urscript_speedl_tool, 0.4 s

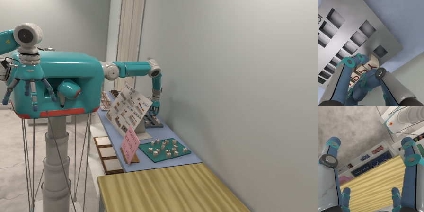R -388 317 763, 0 100 0, 81 0 58, 126, tips 0 -73 123, 72 0 123, 0 72 123, -72 0 123. L 63 717 1783, 0 100 0, -41 0 91, 0, tips 0 -24 80, 15 0 124, 0 5 96, -15 0 124. Base. Camera 759, 5 34 94, 99 -15 0

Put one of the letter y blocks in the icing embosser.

speedl(in_tool([0.000, 0.000, 0.000, 0.00, 0.00, 0.00]), a=5) # right
rq_move(0) # right
set_thumb([0.000, 0.000, 0.000]) # right
set_index([0.000, 0.000, 0.000]) # right
set_middle([0.000, 0.000, 0.000]) # right
set_ring([0.000, 0.000, 0.000]) # right
speedl(in_tool([0.000, 0.000, 0.030, 0.00, 0.00, 0.00]), a=5) # left
rq_move(255) # left
set_thumb([0.000, 0.000, 0.000]) # left
set_index([0.000, 0.000, 0.000]) # left
set_middle([0.000, 0.000, 0.000]) # left
set_ring([0.000, 0.000, 0.000]) # left
set_base([0.000, 0.000, 0.000])
